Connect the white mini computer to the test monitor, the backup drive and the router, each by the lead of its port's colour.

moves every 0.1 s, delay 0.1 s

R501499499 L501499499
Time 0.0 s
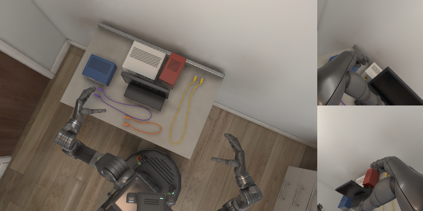C582 R568760243415513551552501585096t515488623i521606624m504606625r487607622l472604602e600825162 L432771297585531543546496411096t515512623i521394624m504394625r487393622l472396602e386831240

R506497496499500499500
R515494491498501497500
R526490484497502495500
R535486478495503494500
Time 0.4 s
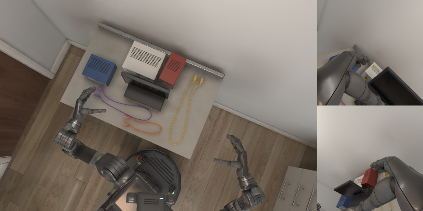C582 R573758240416517552553501585096t515488623i521606624m504606625r487607622l472604602e602821160 L432771297585531543546496411096t515512623i521394624m504394625r487393622l472396602e386831240

R536485477495504494500
R529487481496503494500
R518492489
R508496495499500498500
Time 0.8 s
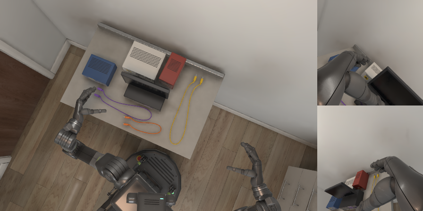C582 R585754233420526554556502583096t515488623i521606624m504606625r487607622l472604602e607813154 L432771297585531543546496411096t515512623i521394624m504394625r487393622l472396602e386831240

hold
hold
hold
B500502501
B499509504
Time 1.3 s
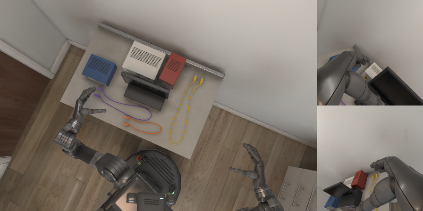C582 R585754233420527554556502583096t515488623i521606624m504606625r487607622l472604602e607813154 L432771297585531543546496411096t515512623i521394624m504394625r487393622l472396602e386831240

B498518509
B497526514
B496534519
B495542523
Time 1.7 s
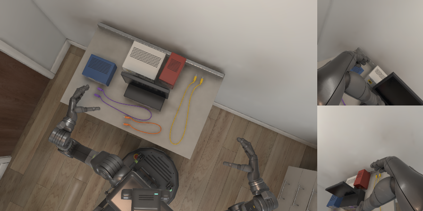C582 R575754243418527551553502585096t515488623i521606624m504606625r487607622l472604602e599813165 L420771301583531546550496413096t515512623i521394624m504394625r487393622l472396602e375831242

B495549526
B494554528
B493559531
B492562533
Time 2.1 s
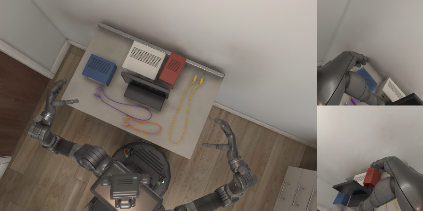C582 R550754265414527544546502589096t515488623i521606624m504606625r487607622l472604602e581813189 L391771309579531553557496418096t515512623i521394624m504394625r487393622l472396602e352831247

B491565535
R499499500 B491566535
B492567535
B492564534
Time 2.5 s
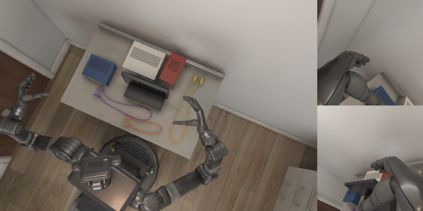C582 R516754288410527534536502593096t515488623i521606624m504606625r487607622l472604602e556813216 L353771316573531561565496424096t515512623i521394624m504394625r487393622l472396602e321831250

B492562533
B493558531
B494553528
B494549526
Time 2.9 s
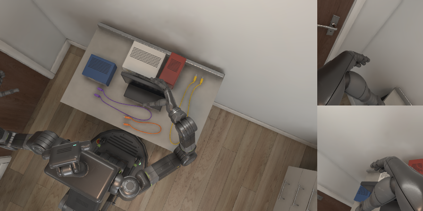C582 R484754306407527526527502596096t515488623i521606624m504606625r487607622l472604602e531813238 L319771319567531567572496430096t515512623i521394624m504394625r487393622l472396602e294831250

B495542522
B496535518
B497526514
B498518510
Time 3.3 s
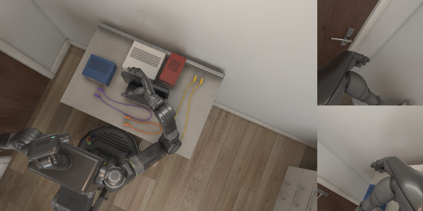C582 R464754315406527521522502598096t515488623i521606624m504606625r487607622l472604602e514813250 L298771319563531571575496434096t515512623i521394624m504394625r487393622l472396602e277831249

B500509505
hold
hold
hold
